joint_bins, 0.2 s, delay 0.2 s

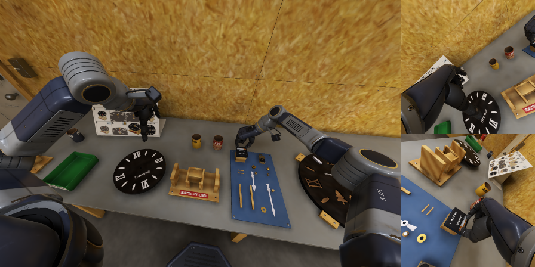R joints 26 80 -93 42 123 -73 -84, 597 -140 84, 1 -1 -100, -4 100 -1, 13, tips 15 27 124, 15 67 125, 6 44 74, -10 40 66, -22 39 60. L joints 61 91 -54 117 77 -100 50, 434 230 329, 0 -1 -100, -100 0 0, 72, tips 15 12 123, 15 -105 124, 6 -44 75, -10 -40 66, -21 -39 60. Torso joints 651. Base. Camera 112 13 635, 70 10 -70, 15 -99 0

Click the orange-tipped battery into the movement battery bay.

131 131 129 134 127 127 132 0 128 128 128 128 128 128 128 128 126 128 128 127 128 127 127 129 128 129 129 129 127 129 190 128 128 128 128 128 128 128 128 128 128 128 128 128 128 128 128 128 128 128
